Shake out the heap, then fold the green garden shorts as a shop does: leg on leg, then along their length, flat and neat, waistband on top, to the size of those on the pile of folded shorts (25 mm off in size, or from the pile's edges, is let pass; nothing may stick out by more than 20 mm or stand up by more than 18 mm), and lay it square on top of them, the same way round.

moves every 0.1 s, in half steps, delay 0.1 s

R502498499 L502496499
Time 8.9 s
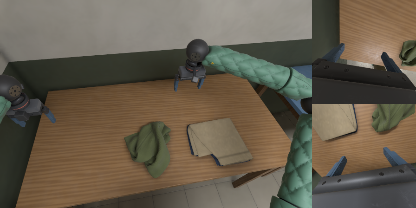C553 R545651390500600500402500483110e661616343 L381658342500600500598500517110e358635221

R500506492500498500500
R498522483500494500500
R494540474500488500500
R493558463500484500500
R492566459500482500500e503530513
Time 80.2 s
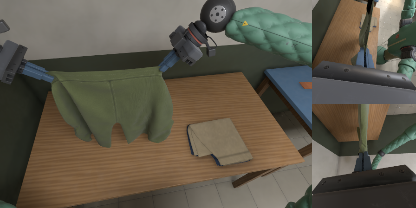C553 R508591355437576489530511405002e655569305 L425591342573567512517500401003e363653261

hold
hold
hold
hold
hold
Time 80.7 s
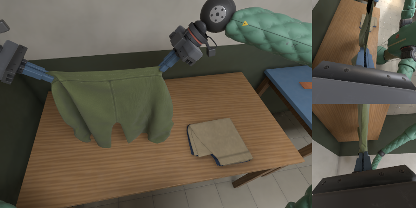C553 R508591355437576489530511405002e655569305 L425591342573567512517500401003e363653261

hold
hold
hold
hold
R503496495 L503496495
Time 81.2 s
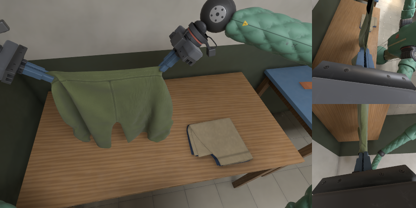C553 R508591355437576489530511405002e655569305 L425591342573567512517500401003e363653261

R506496483498502500500 L504494483501500502500
R508496467498504500500 L509494465500500506500
R513498450498504500500 L512494443500500508500
R514498435496506499500 L515494430500500510500
R513498429494508499500 L515494423498500510500e489498468
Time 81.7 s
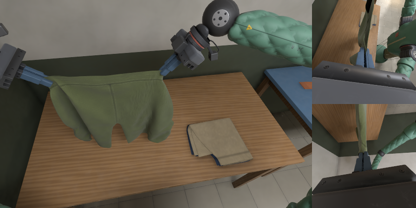C553 R509591347437577489528509404002e659567299 L427591334570570513517501402003e361653256

R515500430494506499500 L514496425498500510500e490496467
R515502430494506499500 L514498425498500510500e490498467
R514504427495506497500 L514500425499500512500e490500467
R516506418497502495500e515496481 L514502417499502512500e489502462
R520506410500500492500e517506490 L514504409498502510500e488506456
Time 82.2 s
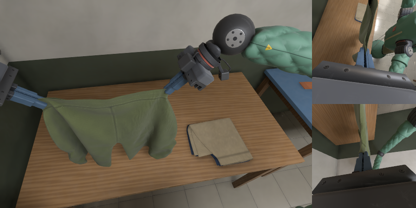C553 R512592330437577489522505403002e664565291 L430592315563577512518501402003e358651247

R520508412502500490500e513500483 L516508411498500510500e489508454
R517512422502500490500e502490474 L513514421498500510500e490508458
R512520445501500488500 L509522447497502512500
R506530475501500486500 L504532476497502514500
R503554503502500482500 L498554501496500517500
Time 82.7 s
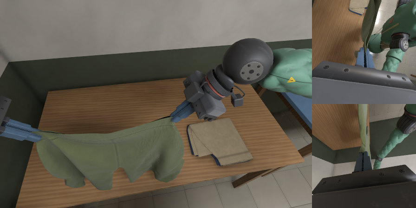C553 R516597308446583491523505403002e668563282 L433597294554583510517501401003e355653235

R502574515501500478500 L495572513497500522500
R499570520500500482500 L495570519497500520500
R498562526499500485500 L496562526495500513500
R499554537499500487500 L495554536496502509500e499512498
R497550547499498489500 L495550546496502509500e500510508
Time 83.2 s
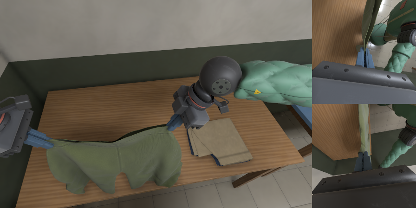C553 R515615315460591491524501403002e659561288 L431615300541591506517498401003e354658233

R495548552498498491500 L491546551496500509500e502506515
R494546558498500491500 L490546557494500509500e502502515
R494544556499500489500 L490544555496502509500e503502519
R495546554499500489500 L491546553496502509500e503500519
R495548552498500493500 L492548549496500507500e504508524
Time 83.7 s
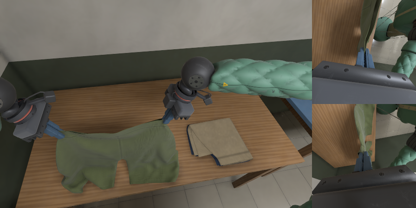C553 R513629330469595489525497403002e649562298 L428629315533594500516494401003e355658237

R494548550497500495500 L494548548497500505500e504514526
R494550548497500495500 L494550548495502505500
R494552548496500493500 L492550548495502505500
R494552548496500493500 L492550548495500505500
R495548546497498495500 L493548546495500505500
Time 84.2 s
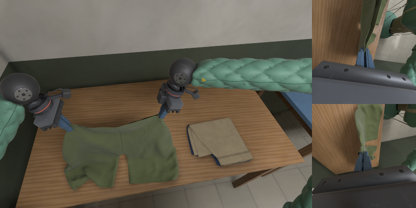C553 R510643344475596485525491403002e640566310 L425644329529596495515490402003e356662243

R496550549497498495500 L495548546495500505500
R496550549497500495500 L495548546497500505500e507510529
R495548546497500495500 L492548548497502505500e507496522
R495548546497500495500 L493548546495502505500e507494522
R494548548497500495500 L493546546495500503500
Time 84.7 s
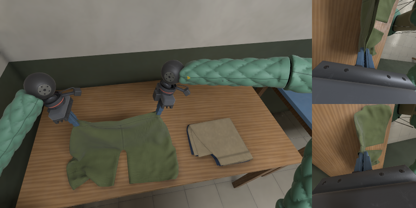C553 R508656357480596482525487404002e634572319 L423657341525596490515486402003e357663248

R496550550497500495500e453534548 L492548548497500503500
R494550550497498497500e453536548 L494550550497502503500
R494550548497500497500 L494550550497500503500
R494550550499500498500 L494548550498500501500
R494550550499500498500 L494548548498500501500
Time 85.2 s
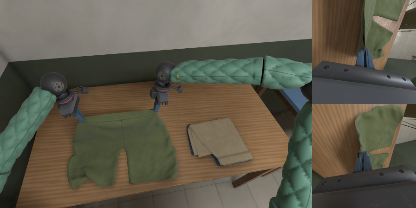C553 R506672372484596478525483405002e623581331 L420673356523596486515482403003e360666258

R494548548 L492548548498500501500
R494548548498500500500 L494546548498500501500
R494548548496500499500 L494546548498502501500
R494548550497500497500 L494546550498502501500e521512548
R493546552499500498500e472574557 L491548551497500503500e521512547
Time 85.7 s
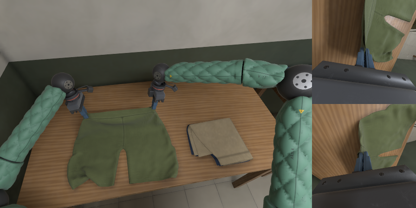C553 R503685384485596476525480405002e617590339 L418685368522596483515480403003e363670265

R494546550499500498500e477582558 L492544549497500503500e523514547
R496548550 L494544550498500501500
R493546554498500500500 L493544552498500501500
R491542551 L491542551
R493544554 L493544554
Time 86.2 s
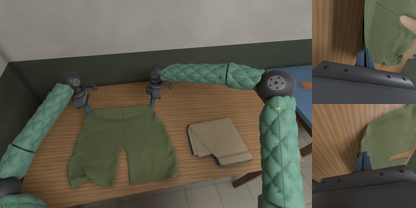C553 R501700401487596474525477406002e610607352 L415701385521596480515476404003e369674278

R495544554500500500500e460574537 L493542554500500500500
R492544556e467592543 L494542556
R492542556498500500500e459590539 L492542556498500501500
R494540558 L492540556
R491536560 L492534558e546512563
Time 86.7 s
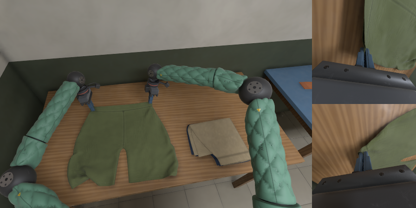C553 R498713417488595472525476406002e602625359 L412713401521595478515475404003e377678290

R491530560 L489528559e549508561
R491526562 L490526564e557508570
R493526562 L493524562e561508571
R493520552 L493516552
R495510536 L495508536
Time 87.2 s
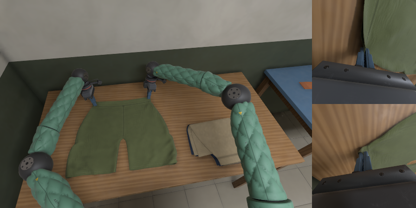C553 R495722434488595472525476406002e590638363 L409722418521595478515474404003e388678304

R500500516 L500502518
R501496502
hold
hold
hold
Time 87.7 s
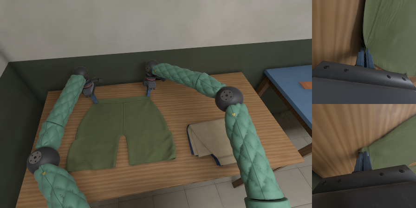C553 R494723437488595473525476406002e589640363 L408723421521595479515475404003e390678306

hold
L501494496
L502492492
L500492490
hold
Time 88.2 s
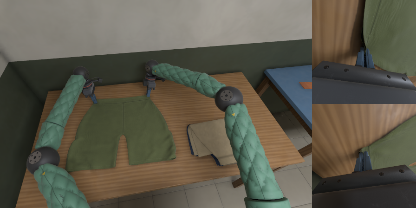C553 R494723438488595473525476406002e588640363 L408723421521595478515475404003e389678305

L501496494
hold
hold
R502498499500498500534 L502496499500500500533
hold
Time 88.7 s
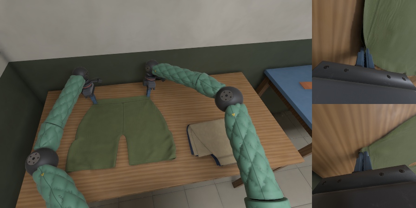C553 R494723438488595473525476406002e588640363 L408723420521595478515475404003e388679305

hold
hold
R503496497
hold
hold
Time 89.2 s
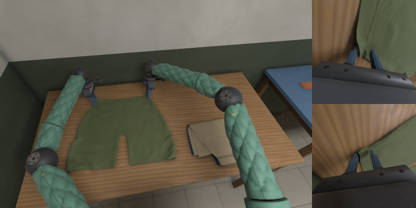C553 R494723438488595472526476406036e588640363 L408723420521595478515475404036e389679305

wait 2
R501496504 L500496506
R501496513 L501494515
R501490515 L500488518
R501480515 L500478518
R499460512 L499460512
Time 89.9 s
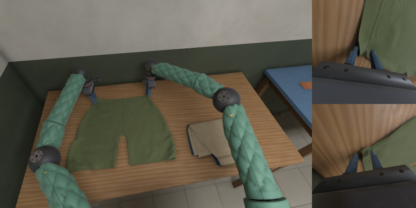C553 R494722440488595472526476406036e585642363 L407722424521595478515475404036e392677309

R500444508 L500444506
R501442502 L501442502
R504450499 L504448501
R502470499 L502470499
R502486499 L502488499
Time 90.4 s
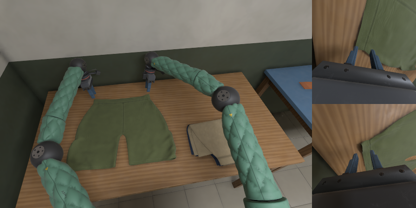C553 R494710442488595472526476406036e584637362 L407709425521595479515475404036e394672311

hold
L502496499
hold
hold
L503494497
